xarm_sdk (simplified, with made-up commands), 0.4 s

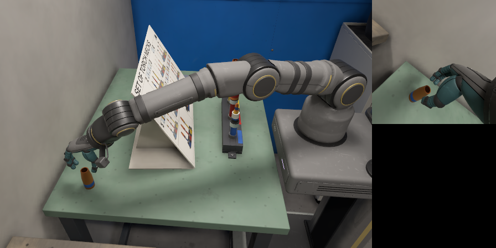R 706 209 78, 11 -2 -99, 98 -17 11, 41, tips 12 13 105, 20 66 105, 5 66 105. Base. Camera 399 670 627, 7 -76 -64, -100 -9 0
arm.set_servo_cartesian([706.0, 209.0, 77.9, 173.7, 0.2, 80.3])
arm.set_gripper_position(428)
arm.move_thumb(12.3, 12.6, 104.6)
arm.move_index(20.2, 65.5, 105.2)
arm.move_middle(5.4, 66.0, 105.4)
base.move(0.0, 0.0, 0.0)

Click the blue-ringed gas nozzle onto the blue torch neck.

arm.set_servo_cartesian([706.8, 209.0, 38.0, 173.7, 0.3, 80.3])
arm.set_gripper_position(427)
arm.move_thumb(12.0, 12.2, 104.6)
arm.move_index(20.2, 65.4, 105.2)
arm.move_middle(5.3, 65.9, 105.4)
base.move(0.1, 0.0, 0.0)
